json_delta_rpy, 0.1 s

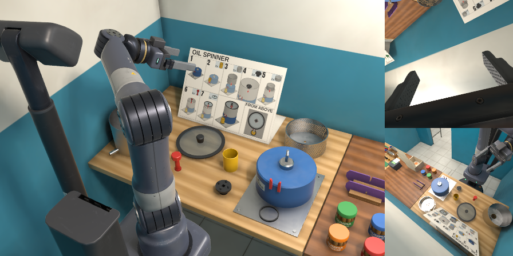R 387 95 485, 73 -50 -46, 55 83 -3, 100. Base. Camera -459 -487 1065, 64 43 -63, 51 -86 -7

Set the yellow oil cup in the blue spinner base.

{"arm": {"position": {"x": 0.6, "y": -3.2, "z": -7.0}, "rotation": {"roll": 1.3, "pitch": 1.5, "yaw": -3.0}, "grip": 0.73}}
